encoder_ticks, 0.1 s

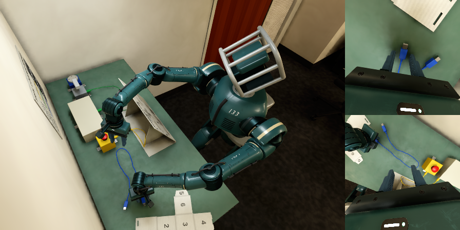R joints 107 13 -97 47 107 -92 -9, 616 -108 286, 8 10 -99, 69 -72 -1, 46. L joints 86 4 -114 42 102 -73 118, 604 92 20, 2 6 -100, 99 -16 1, 37. Torso joints 335. Base. Camera 684 395 1089, -35 -51 -79, -86 50 6
3271,2194,942,2584,3260,1000,1944,46,3024,2093,756,2523,3208,1223,3392,37,335,0,0,2048

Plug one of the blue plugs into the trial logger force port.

3271,2194,942,2584,3260,1000,1944,46,3018,2091,756,2518,3205,1226,3390,37,335,0,0,2048
